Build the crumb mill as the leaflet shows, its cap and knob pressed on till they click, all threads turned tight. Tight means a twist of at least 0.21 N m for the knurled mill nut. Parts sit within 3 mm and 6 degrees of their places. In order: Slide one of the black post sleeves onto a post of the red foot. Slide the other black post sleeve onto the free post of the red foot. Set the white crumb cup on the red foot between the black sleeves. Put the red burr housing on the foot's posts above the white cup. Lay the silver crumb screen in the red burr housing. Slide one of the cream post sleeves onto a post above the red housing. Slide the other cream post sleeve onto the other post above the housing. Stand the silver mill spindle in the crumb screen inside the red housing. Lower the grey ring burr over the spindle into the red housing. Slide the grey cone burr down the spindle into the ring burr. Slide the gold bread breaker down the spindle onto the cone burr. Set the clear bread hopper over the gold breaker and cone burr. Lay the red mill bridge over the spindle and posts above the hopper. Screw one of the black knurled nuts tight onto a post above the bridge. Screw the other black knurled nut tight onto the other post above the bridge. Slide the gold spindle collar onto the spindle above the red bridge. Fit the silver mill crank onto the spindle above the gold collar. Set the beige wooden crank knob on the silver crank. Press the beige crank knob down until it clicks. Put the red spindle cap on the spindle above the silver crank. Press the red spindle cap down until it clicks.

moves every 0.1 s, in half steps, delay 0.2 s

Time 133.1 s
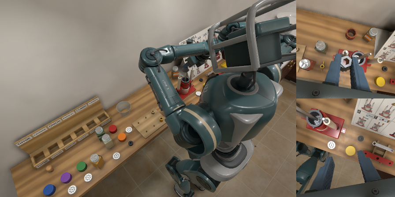C549 R597660473476597508531500595044e679627449 L553652444465582545578500562018e501601389

B500474499
B500479499
B500484500
B500489500
hold
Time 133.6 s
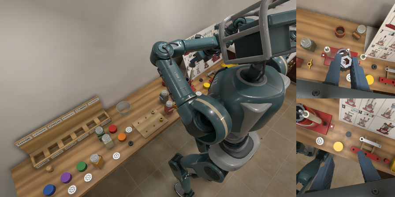C549 R606660481476597508531500595044e689627457 L562652451465582545578500562018e511601398

hold
hold
hold
hold
L490506514
